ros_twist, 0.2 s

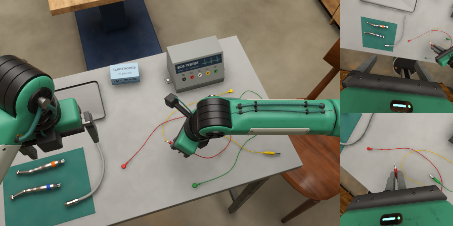R 593 75 67, 19 32 -93, 74 -67 -8, 8. L 569 317 290, 0 0 -100, 0 -100 0, 110. Camera 288 185 867, 44 -13 -89, -29 -96 0

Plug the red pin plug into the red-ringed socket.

right_twist: {linear: {x: 0.082, y: -0.087, z: 0.061}, angular: {x: -0.07, y: 0.30, z: -0.63}}
right_gripper: {position: 0.000}
left_twist: {linear: {x: 0.000, y: 0.000, z: 0.000}, angular: {x: 0.00, y: 0.00, z: 0.00}}
left_gripper: {position: 0.110}
